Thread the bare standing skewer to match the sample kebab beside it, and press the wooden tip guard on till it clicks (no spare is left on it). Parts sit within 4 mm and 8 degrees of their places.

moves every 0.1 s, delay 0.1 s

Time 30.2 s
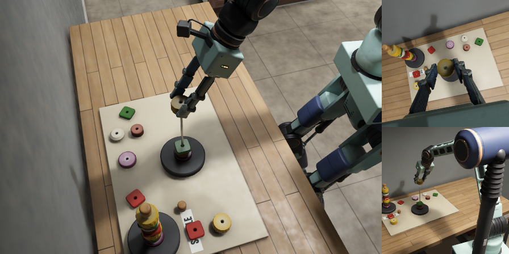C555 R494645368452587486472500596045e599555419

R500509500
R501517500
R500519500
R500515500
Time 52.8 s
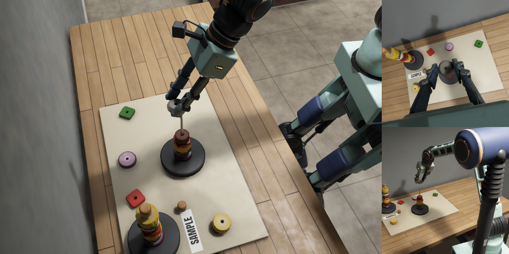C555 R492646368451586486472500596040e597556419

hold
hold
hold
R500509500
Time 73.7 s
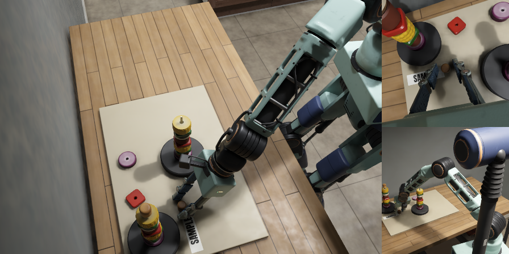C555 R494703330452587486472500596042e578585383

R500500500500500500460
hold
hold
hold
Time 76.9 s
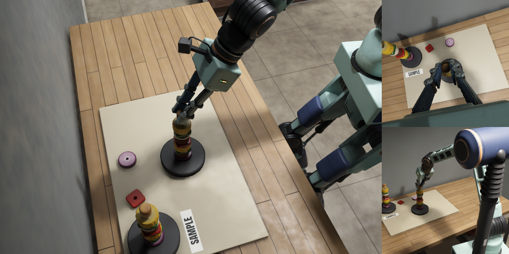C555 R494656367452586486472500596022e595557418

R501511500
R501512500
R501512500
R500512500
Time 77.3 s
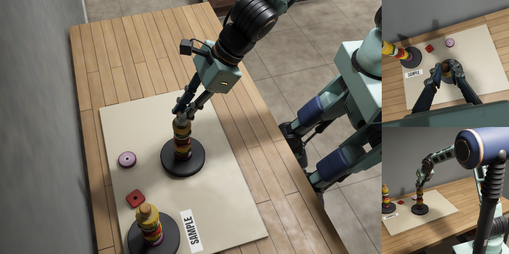C555 R494656368450586485472500596022e595557418

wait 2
R500509500
R501506500
R501503500
R501500500
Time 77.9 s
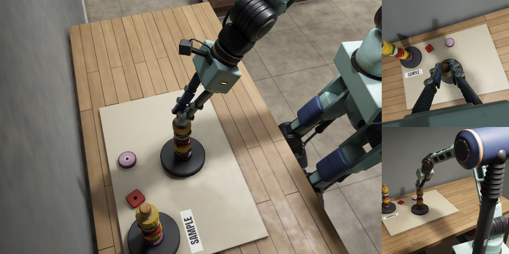C555 R494656368451586486472500596022e595557418

R501499500
R501498500
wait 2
R501498500500500499519
hold
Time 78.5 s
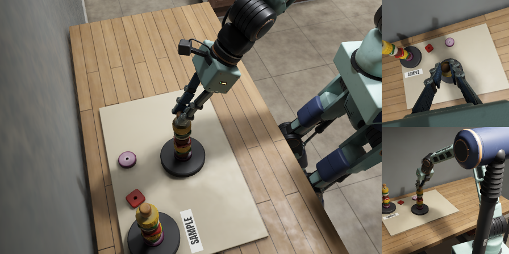C555 R494656368452586486472500596023e595557418

hold
hold
hold
hold
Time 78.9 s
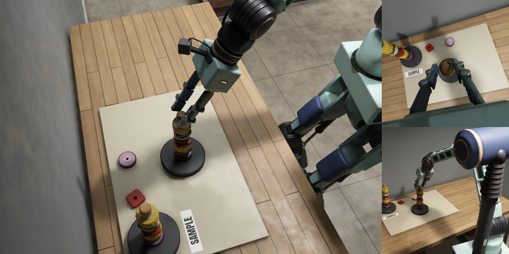C555 R494655368452587486472500596042e595557419

R502497501
R507491502
R516485504500500500528
R525482507
R533482510
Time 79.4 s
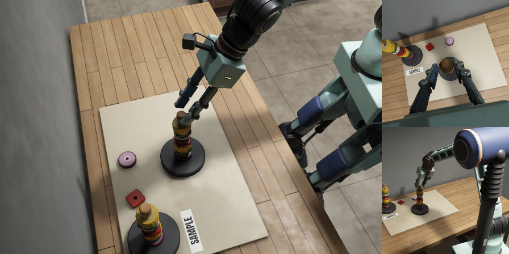C555 R498652368452587486472500596042e599555420

R539486512
R539489512
R535491510
R528493508
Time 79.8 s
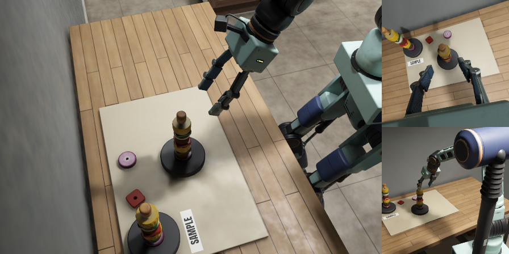C555 R514645373452586486472500596070e617548423

R519496506
R511498503
hold
hold
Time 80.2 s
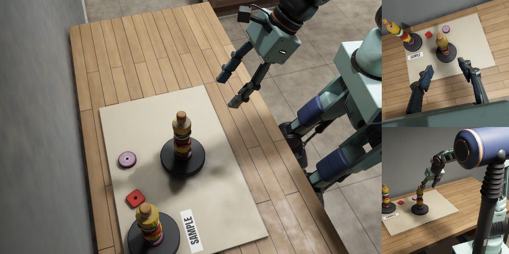C555 R523643376452587486472500596070e627546423

R500500500
hold
hold
hold
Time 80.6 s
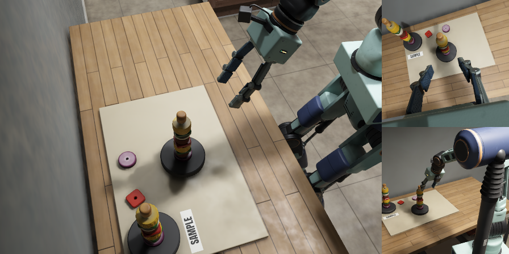C555 R523643376452587486472500596070e627546423

hold
hold
hold
hold
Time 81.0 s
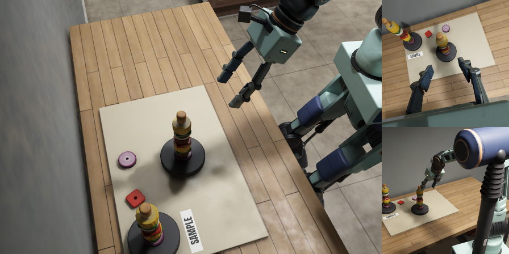C555 R523643376452587486472500596070e627546423

hold
hold
hold
hold
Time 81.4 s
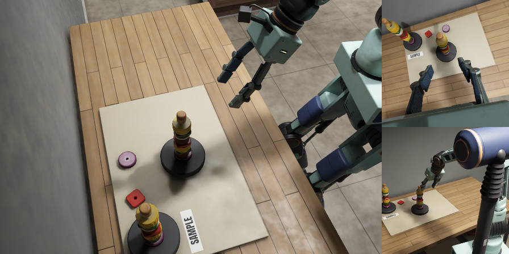C555 R523643376452587486472500596070e627546423

done
